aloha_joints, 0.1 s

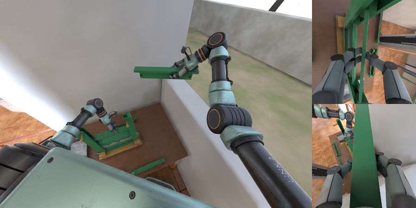R joints 68 -16 50 45 -108 21, 620 88 648, -15 73 -66, 98 21 1, 14, tips 0 -15 145, 12 16 146, -12 16 146. L joints 0 43 82 67 -98 37, 367 409 275, -20 -42 -88, -70 -57 43, 2, tips 0 10 145, 12 -10 146, -12 -10 147. Torso joints 937. Base. Head 17 50. Camera 129 25 979, 61 19 -77, 29 -96 0
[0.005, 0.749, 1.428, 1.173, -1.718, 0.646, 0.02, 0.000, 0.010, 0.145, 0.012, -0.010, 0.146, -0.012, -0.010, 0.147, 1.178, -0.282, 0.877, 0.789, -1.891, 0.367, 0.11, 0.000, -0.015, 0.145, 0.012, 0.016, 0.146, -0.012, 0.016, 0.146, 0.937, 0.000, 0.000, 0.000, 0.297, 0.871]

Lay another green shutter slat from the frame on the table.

[-0.023, 0.875, 1.566, 1.320, -1.748, 0.764, 0.00, 0.000, -0.013, 0.133, 0.012, 0.007, 0.138, -0.012, 0.008, 0.138, 1.179, -0.281, 0.877, 0.792, -1.890, 0.367, 0.00, 0.000, 0.005, 0.135, 0.012, -0.002, 0.137, -0.012, 0.002, 0.140, 0.937, 0.000, 0.000, 0.000, 0.296, 0.871]
